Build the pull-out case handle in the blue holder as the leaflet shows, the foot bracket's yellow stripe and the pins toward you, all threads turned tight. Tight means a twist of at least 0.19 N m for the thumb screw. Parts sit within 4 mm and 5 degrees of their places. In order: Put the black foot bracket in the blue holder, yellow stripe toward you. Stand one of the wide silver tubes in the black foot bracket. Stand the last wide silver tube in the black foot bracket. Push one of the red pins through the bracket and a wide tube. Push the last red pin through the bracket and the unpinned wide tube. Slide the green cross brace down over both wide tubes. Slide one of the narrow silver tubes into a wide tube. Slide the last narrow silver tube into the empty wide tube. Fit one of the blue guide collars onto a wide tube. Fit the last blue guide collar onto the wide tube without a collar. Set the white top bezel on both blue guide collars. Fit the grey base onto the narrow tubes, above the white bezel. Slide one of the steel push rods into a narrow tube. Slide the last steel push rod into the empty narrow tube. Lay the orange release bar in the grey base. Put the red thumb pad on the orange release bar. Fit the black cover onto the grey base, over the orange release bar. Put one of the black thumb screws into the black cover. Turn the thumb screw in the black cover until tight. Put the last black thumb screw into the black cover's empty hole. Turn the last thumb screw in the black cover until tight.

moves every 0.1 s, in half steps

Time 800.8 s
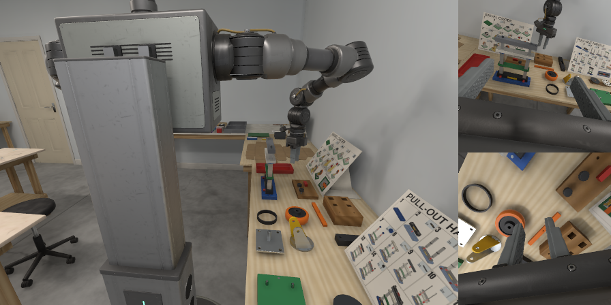C519 R575594473500600500571500570030e599489430 L441544507598515489489500401110e324499488

R563572448500550500500
R561570448502550500500
R559570450502550500500
R559572448500552498500
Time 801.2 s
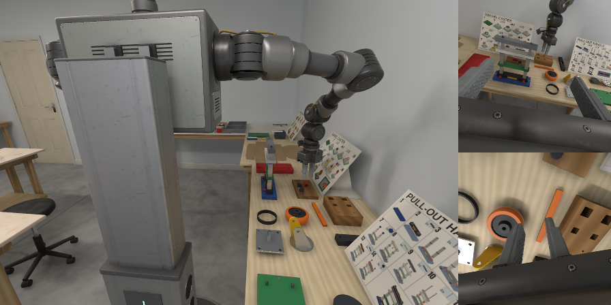C519 R588610462500600500592500539030e601495421 L442544507598516489489500401110e324499488

R557574452500552500500
R547580459502550500500e495548490
R538590467502550500500
R523588480500540500500
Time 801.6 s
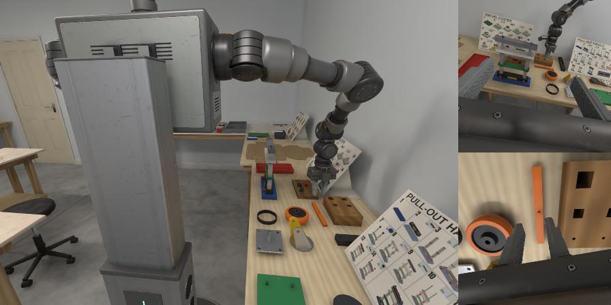C519 R599627453500600500600500502030e600505420 L441544507598516489489500401110e324499488

R508576493500522500500
R498558500502508498500
R498540502502502498500
R498522500
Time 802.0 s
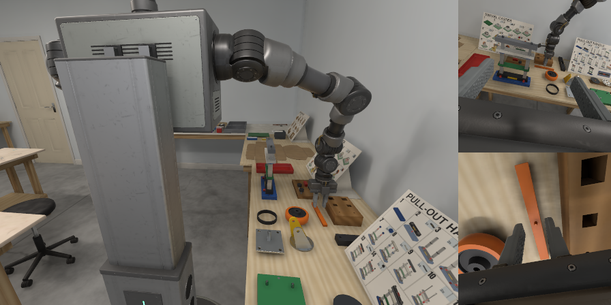C519 R600640453500600500600500492030e596514425 L441544507598516489489500401110e324499488

R500508498
R500502500
hold
hold
hold
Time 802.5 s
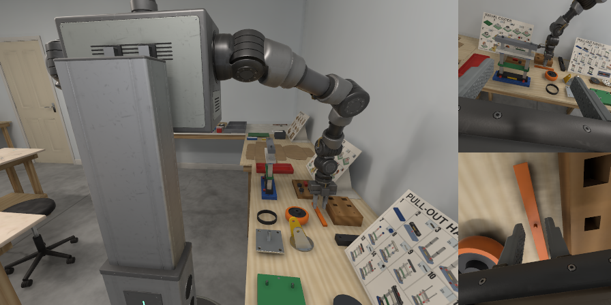C519 R600642452500600500600500492030e596515425 L441544507598516489489500401110e324499488

R498518498
R498536498
R500536498
R500526500500502500500
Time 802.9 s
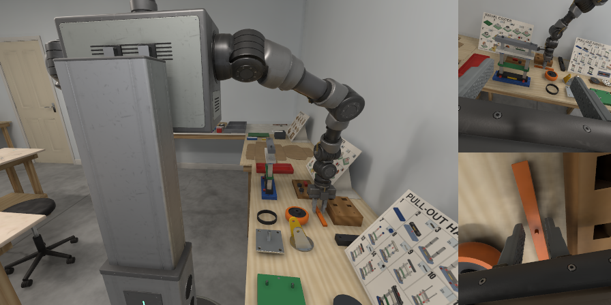C519 R599647452500600500600500492030e594520427 L441544507598516489489500401110e324499488

hold
hold
hold
R500500500500500500470
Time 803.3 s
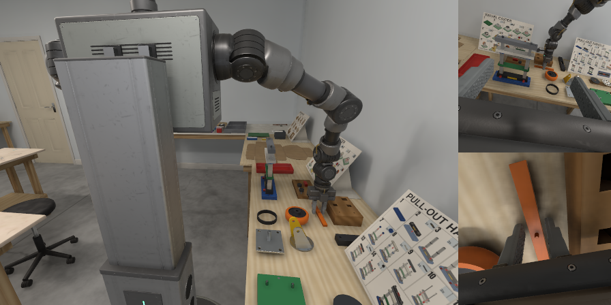C519 R599649452500600500600500491030e593521427 L441544507598516489489500401110e324499488

hold
hold
hold
hold
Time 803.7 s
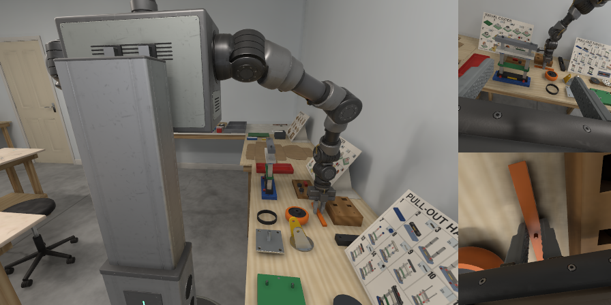C519 R599649452500600500600500491017e593522427 L441544507598516489489500401110e324499488

hold
hold
hold
R500476500
R500448500
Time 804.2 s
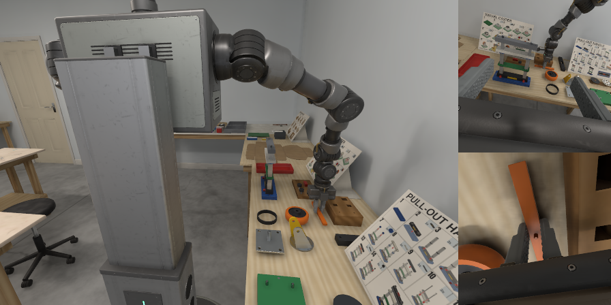C519 R599645452500600500600500491017e594520427 L442544507598516489489500401110e324499488

R500418500
R492402503
R473402518
R450416535498502500500
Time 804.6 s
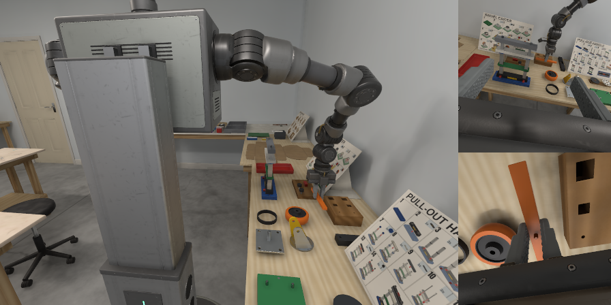C519 R596626455500600501600500491017e600506420 L441544506598515489489500401110e324499488

R427444551498504500500
R416466560e489494547
R420484555500502500500e484502557
R433488547500502500500
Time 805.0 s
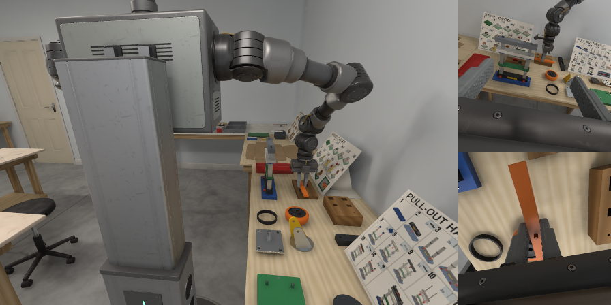C519 R580620466501600500599499489017e599504427 L441544507598515489489500401110e324499488

R450492531
R467494520500502502500
R485498511
hold
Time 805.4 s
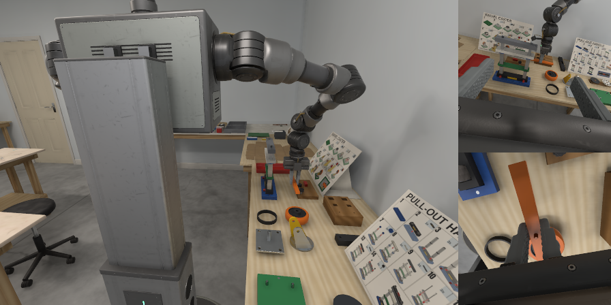C519 R574619470500600500599500488017e596505432 L441544507598516489489500401110e324499488

hold
hold
B504500500
B517500500
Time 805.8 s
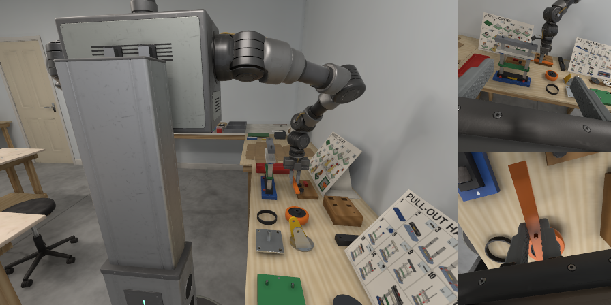C519 R574618470500600500599500488017e596505433 L442544507598516489489501401110e324499489

B533500500
B545500500
B550500499
R501504508 B548500499
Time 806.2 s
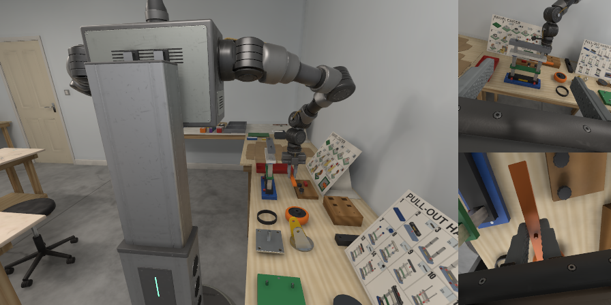C519 R576619490500600500599500487017e599505450 L444545528598516489489500401110e326499506

B538500500
B523500500
hold
hold
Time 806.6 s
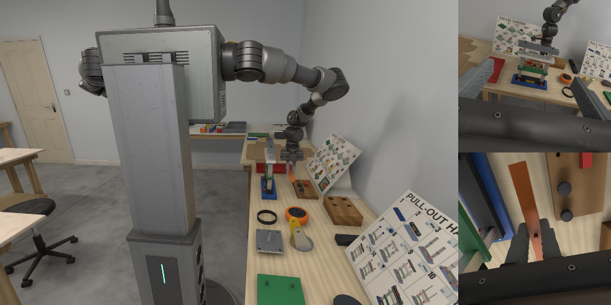C519 R577619498500600500599500487017e600505461 L445544536598516489489500401110e327499517

hold
hold
hold
R500478506
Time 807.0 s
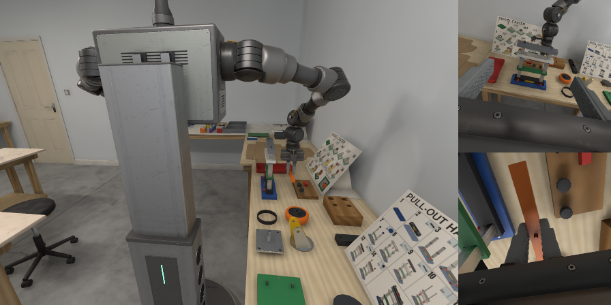C519 R577619498500600500599500487017e600505460 L445544536598516489489500401110e327499517

R500446500
R500416494
R500398494
R500392500
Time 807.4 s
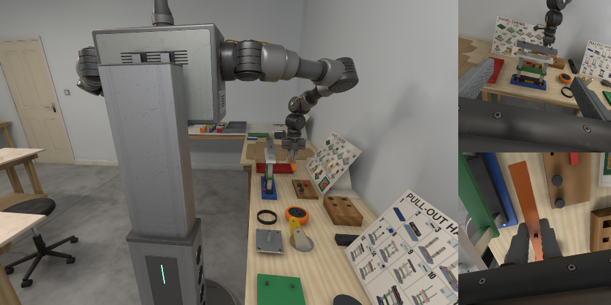C519 R577600497500600501599500487017e603497455 L445544534598515489489500401110e327499517

R498390504
R495392508
R485396513e502458502
R462414529e492462537
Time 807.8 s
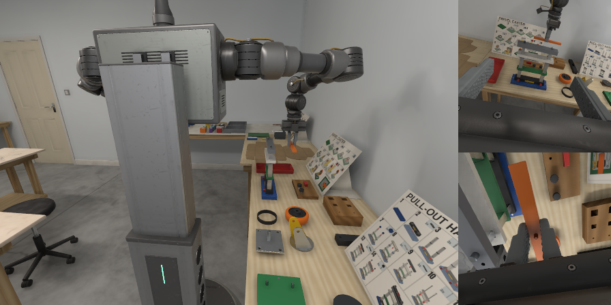C519 R575578499500600501599500487017e605488450 L445544535598516489489500401110e327499517

R435442546e477460576 Le498498500
R418472562e463462601
R414490570e451472607
R424498561498500500500e450484596
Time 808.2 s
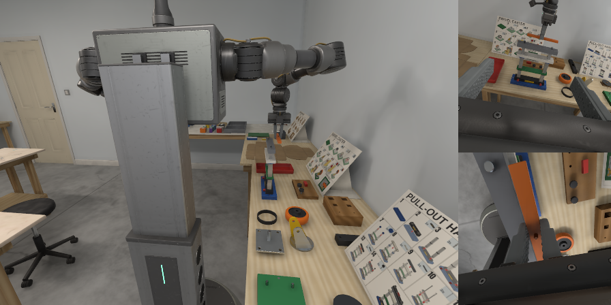C519 R558572512500600500599500487017e598481469 L445544535598515489489500401110e327499517

R439502546
R466512524
R486520507
R500514500
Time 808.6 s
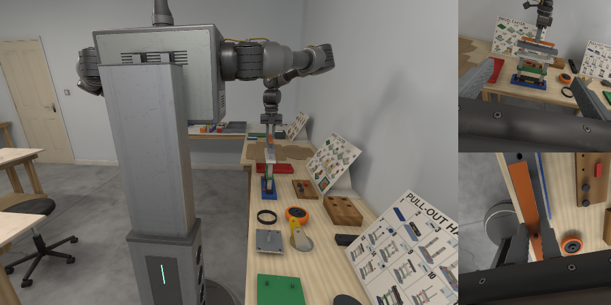C519 R552575517500600499599500487017e592481479 L445544535598515489489500401110e327499517

hold
R500500500
hold
hold
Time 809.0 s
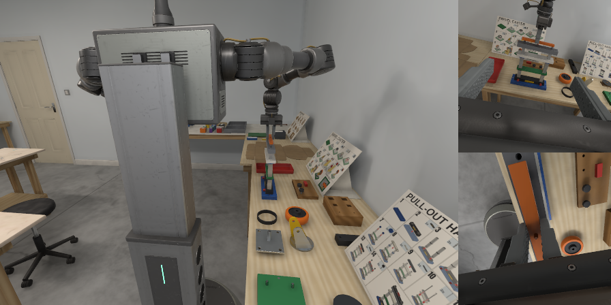C519 R552575517500600500599500487017e592482479 L445544535598515489489500401110e327499517

hold
R500500498
R500502494
R499504492502500500500
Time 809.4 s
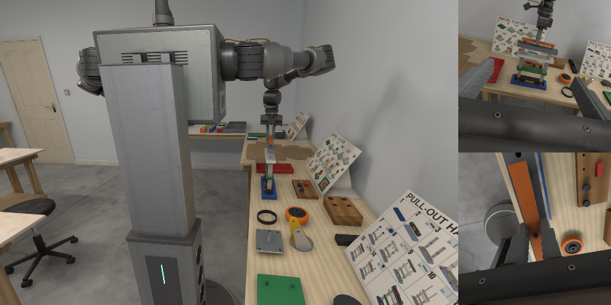C519 R552576516500600500599500487017e592482479 L445544535598516489489500401110e327499517

R500506494
R500510496
R500510498
R500508500
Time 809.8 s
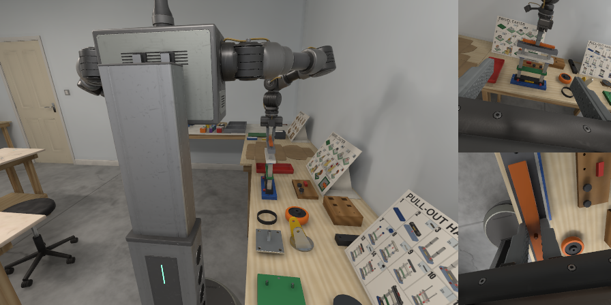C519 R552577515500600500599500487017e593483478 L445544535598516489489500401110e327499517

hold
hold
R500502500500500500511
hold
hold
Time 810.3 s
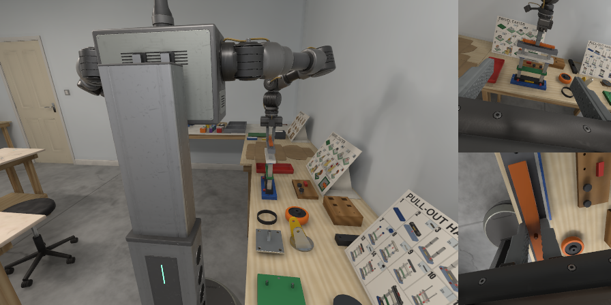C519 R552578515500600500599500487024e593483479 L445544535598515489489500401110e327499517

hold
R500496500
R500476498
R504452498
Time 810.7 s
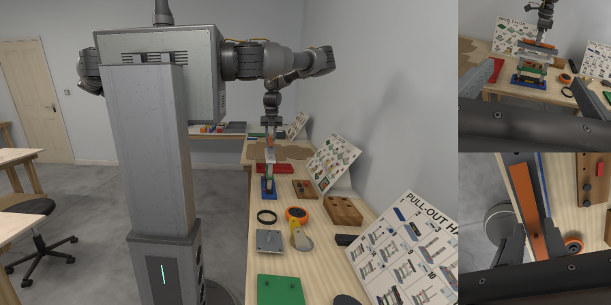C519 R552576515500600500599500487028e593482478 L445544535598516489489500401110e327499517

R520440497e509460479
R540448495e514454469
R568486491e521478456
R587528488
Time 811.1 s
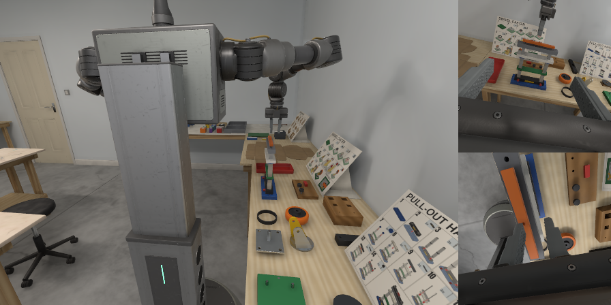C519 R560567515500600501599500487028e596475472 L445544535598515489489500401110e327499517

R597552488500498500500
R596556490
R595558488
R593558488
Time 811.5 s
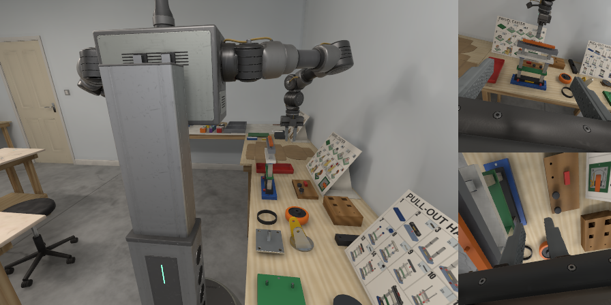C519 R580579512500600500599500488028e601482462 L445544535598516489489500401110e327499517

R588562490500498498500e509522485
R584568490
R576576495
R566588500e493552513
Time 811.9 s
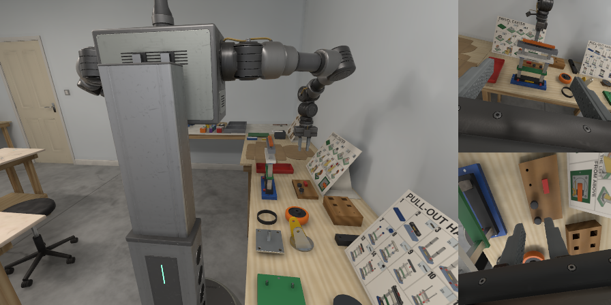C519 R598593510500600499599500489028e602488461 L445544535598516489489500401110e327499517

R546596505502498500500
R527602508
R511608511
R501606512
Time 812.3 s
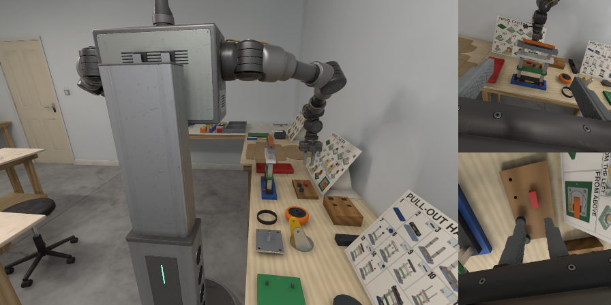C519 R606614512500600500599500490028e597501468 L445544535598516489489500401110e327499517

R497592510
R496574506
R498554502
R498536500
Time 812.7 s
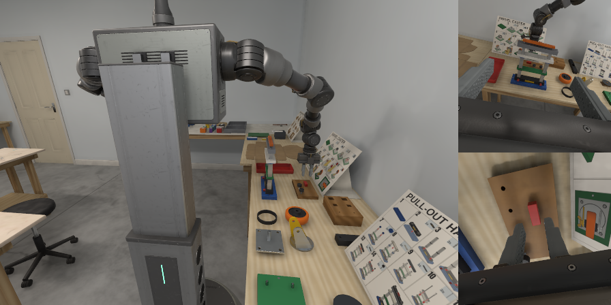C519 R605631513500600500600500490028e591514474 L445544535598516489489500401110e327499517

R498518500
hold
hold
hold
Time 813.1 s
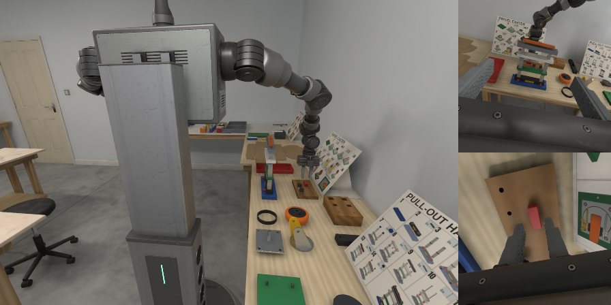C519 R605633513500600500599500490028e590516474 L445544535598516489489500401110e327499517

R500520500500498500500
R500538500
R500544498
R500538500
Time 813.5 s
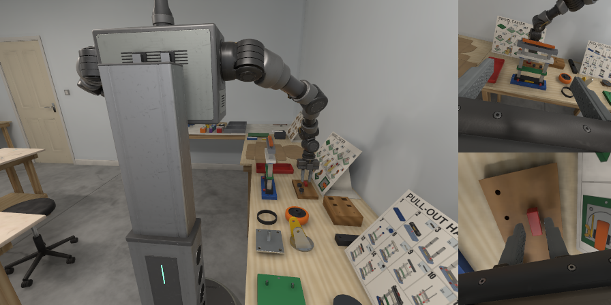C519 R605639513500600500600500491028e586521476 L445544535598516489489500401110e327499517

R500528500
R500518500
R500510500
R500504500
